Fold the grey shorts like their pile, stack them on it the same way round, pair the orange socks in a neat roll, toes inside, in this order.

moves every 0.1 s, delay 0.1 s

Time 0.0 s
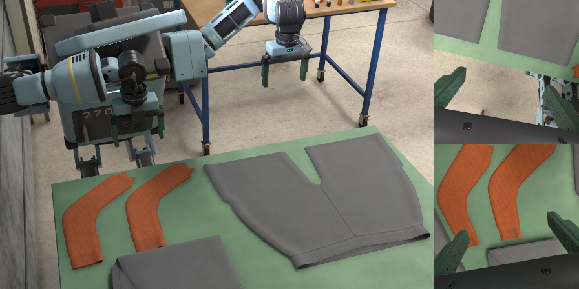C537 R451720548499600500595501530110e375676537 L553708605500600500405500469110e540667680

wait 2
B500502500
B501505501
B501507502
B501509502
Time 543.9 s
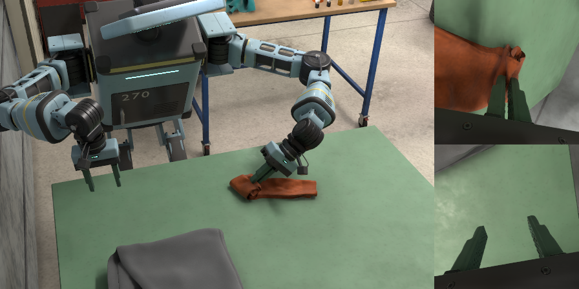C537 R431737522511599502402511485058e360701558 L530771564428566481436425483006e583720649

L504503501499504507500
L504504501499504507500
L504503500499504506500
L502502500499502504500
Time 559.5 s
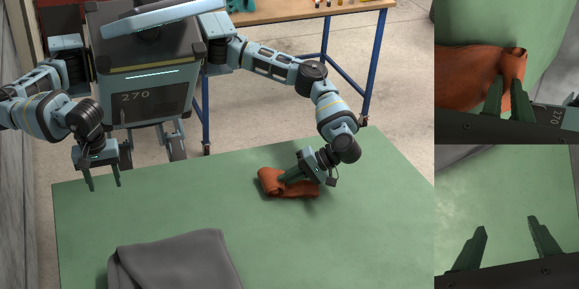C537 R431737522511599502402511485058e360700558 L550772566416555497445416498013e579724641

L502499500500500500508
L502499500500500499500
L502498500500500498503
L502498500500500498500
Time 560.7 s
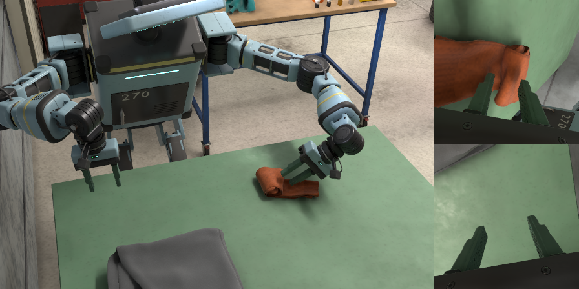C537 R431737522511599502402511485058e360700558 L555769566423564497436423498038e580721642

L505496500501500494503
L504494500500500494500
L504494501500500494503
L503493500500500494500
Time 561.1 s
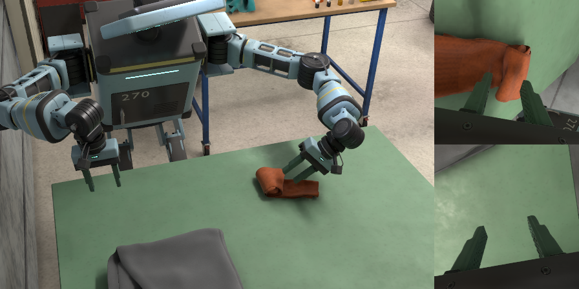C537 R431737522511599502402511485058e360700558 L557766566430572498429430497044e581717643

L503493500500500494500
L502494500500500493500
L501494500500500493504
L500493500500500493500e501489502
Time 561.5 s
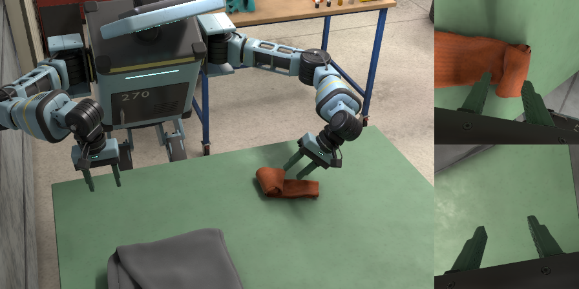C537 R431737522511599502402511485058e360700558 L558764566438578498422438497048e581714643

L500493500500500493500
L499493500500500493500
L498494500501500492504
L497493500501499492500
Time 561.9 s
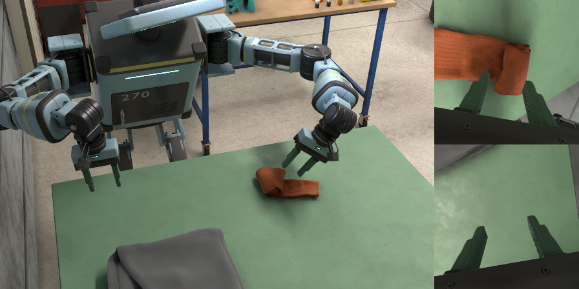C537 R431737522511599502402511485058e360700558 L558761566445584498416445497052e582711644

L497493500500500493500
L498496500500500496500
L499499500500500498500
L500500500
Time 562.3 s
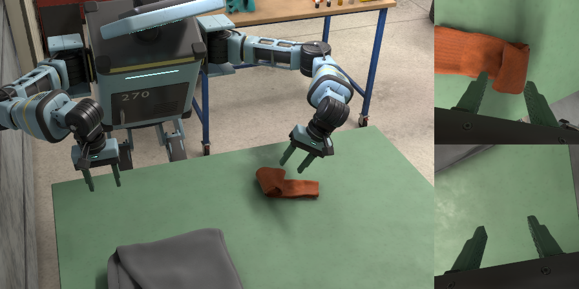C537 R431737522511599502402511485058e360700558 L557759566453588498412453497052e582708644

hold
L499500500
L494501500500501495500
L489501501500501489503
L486500501500501487500
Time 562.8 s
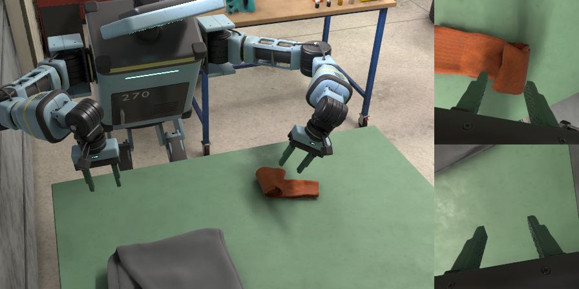C537 R431737522511599502402511485058e360700558 L556759566456590499410456497052e582708644

L487501500501500487500
L487501500501500487500
L487501500500500487500e496489492
L486502500500500487500e494488491
